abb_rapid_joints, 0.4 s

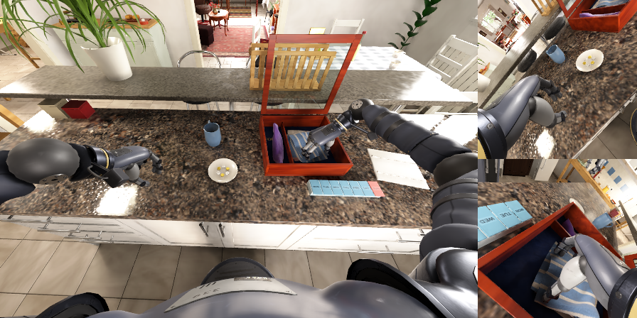R joints 67 57 -75 65 120 -84 -97, 526 -366 30, 0 3 -100, -15 99 4, 83, tips 10 -17 121, 23 81 125, 6 80 125, -10 41 64, -21 39 58. L joints 86 80 -85 142 66 -63 44, 398 223 153, 0 0 -100, -91 42 0, 30, tips 15 -24 124, 24 -69 125, 7 -69 125, -10 -40 66, -22 -39 60. Torso joints 753. Base. Head -6 52. Camera 125 -8 548, 62 -6 -78, -10 -100 0
T_ROB_R: MoveAbsJ [67.1,57.3,-74.6,65.4,119.8,-84.0,-96.6], vmax, fine, tool0;
T_ROB_R: g_MoveTo 82.7;
T_ROB_R: Set_thumb [10.4,-17.2,120.7];
T_ROB_R: Set_index [23.1,81.1,125.2];
T_ROB_R: Set_middle [6.2,79.9,124.7];
T_ROB_R: Set_ring [-9.8,40.6,64.2];
T_ROB_R: Set_little [-21.4,39.3,58.0];
T_ROB_L: MoveAbsJ [86.3,79.7,-84.8,142.4,66.2,-63.0,43.6], vmax, fine, tool0;
T_ROB_L: g_MoveTo 29.8;
T_ROB_L: Set_thumb [15.3,-24.4,124.1];
T_ROB_L: Set_index [23.5,-69.1,125.3];
T_ROB_L: Set_middle [6.7,-69.4,125.3];
T_ROB_L: Set_ring [-9.8,-40.4,66.0];
T_ROB_L: Set_little [-21.5,-38.6,59.6];
Set_torso [752.9];
Set_base [0.0,0.0,0.0];
Set_head [-5.7,51.7];

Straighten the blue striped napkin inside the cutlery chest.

T_ROB_R: MoveAbsJ [66.6,57.0,-74.5,64.8,119.7,-83.8,-97.1], vmax, fine, tool0;
T_ROB_R: g_MoveTo 82.8;
T_ROB_R: Set_thumb [10.5,-17.4,120.8];
T_ROB_R: Set_index [23.1,81.2,125.4];
T_ROB_R: Set_middle [6.2,80.9,124.9];
T_ROB_R: Set_ring [-9.8,40.8,63.7];
T_ROB_R: Set_little [-21.5,39.0,57.9];
T_ROB_L: g_MoveTo 29.6;
T_ROB_L: Set_thumb [15.2,-24.5,124.1];
T_ROB_L: Set_index [23.2,-69.7,125.4];
T_ROB_L: Set_middle [6.7,-69.9,125.3];
T_ROB_L: Set_ring [-9.8,-40.4,66.2];
T_ROB_L: Set_little [-21.0,-39.4,59.1];
